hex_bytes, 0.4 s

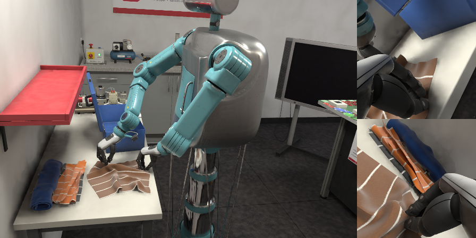R -286 728 1238, -6 100 -3, -91 -6 -41, 0, tips 15 36 125, 23 47 125, 4 48 124. L -106 750 1251, -19 98 5, 94 20 -26, 5, tips 15 -37 124, 21 -57 125, 4 -57 126. Base. Camera 768, 2 37 93, 100 -6 0

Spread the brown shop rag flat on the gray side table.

80A7CA8AD85B7EA8DFFFF8008008008008008008008008007037A764F7F97D871DE857EF7877E9800800800800800800800800800
